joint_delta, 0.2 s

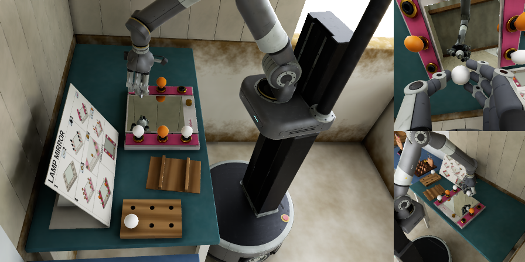R joints 11 30 -20 108 0 52 -116, 521 -242 989, 0 0 -100, 45 89 0, 39, tips 0 -29 175, 30 22 176, 0 33 178, -30 22 177. Torso joints 813. Base. Camera 745 837 1923, -29 -62 -73, -94 31 11

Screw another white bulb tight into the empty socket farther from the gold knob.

R577519537471476499297485t500508498i500500500m500486497r500501500 B500500500
